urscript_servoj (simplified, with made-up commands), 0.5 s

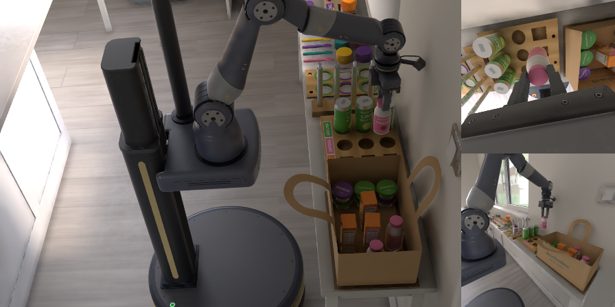R joints 0 32 77 0 72 -7, 535 1 256, 0 -1 -100, 13 -99 1, 32. Torso joints 497. Base. Camera 257 -1338 1468, -9 69 -72, 99 2 -11
servoj([-0.0034, 0.5540, 1.3408, -0.0065, 1.2503, -0.1269])
rq_move(180)
set_torso([0.497])
set_base([0.000, 0.000, 0.0000])

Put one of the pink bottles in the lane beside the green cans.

servoj([-0.1256, 0.7715, 1.2842, -0.0015, 1.0906, -0.0443])
rq_move(189)
